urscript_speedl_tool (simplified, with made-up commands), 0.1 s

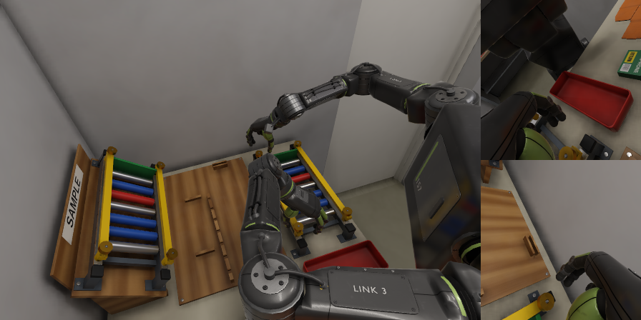R 33 650 740, -1 100 0, -80 -1 60, 60, tips 15 9 124, 24 85 125, 6 85 125, -10 41 65, -21 39 59. L 128 655 401, 0 100 0, -98 0 18, 60, tips 15 -10 124, 23 -85 125, 6 -84 125, -10 -40 66, -22 -39 60. Base. Camera 782, -5 70 72, 100 6 0

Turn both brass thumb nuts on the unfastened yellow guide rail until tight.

right: speedl(in_tool([-0.055, -0.112, -0.137, -0.01, 0.02, -0.16]), a=5)
right: rq_move(95)
right: set_thumb([0.000, 0.000, 0.000])
right: set_index([0.000, 0.000, 0.000])
right: set_middle([0.000, 0.000, 0.000])
right: set_ring([0.000, -0.011, 0.014])
right: set_little([0.000, 0.000, 0.000])
left: speedl(in_tool([0.196, -0.075, -0.098, -0.01, 0.00, -0.64]), a=5)
left: rq_move(96)
left: set_thumb([0.000, 0.000, 0.000])
left: set_index([0.000, 0.000, 0.000])
left: set_middle([0.000, 0.000, 0.000])
left: set_ring([0.000, 0.000, 0.000])
left: set_little([0.000, 0.000, 0.000])
set_base([0.000, 0.000, 0.00])
